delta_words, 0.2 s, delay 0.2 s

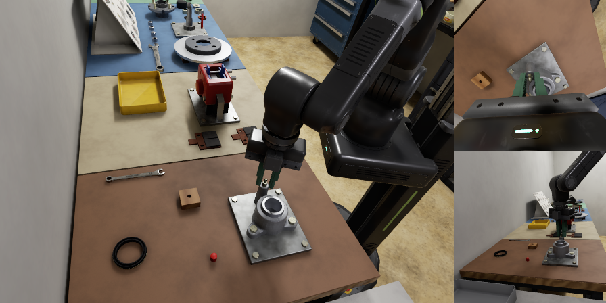R 136 490 432, 0 100 0, 98 0 -22, 17. Camera 580, 7 69 72, 99 -10 0

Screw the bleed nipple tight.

R right 0 tipaway 1 ccw 42
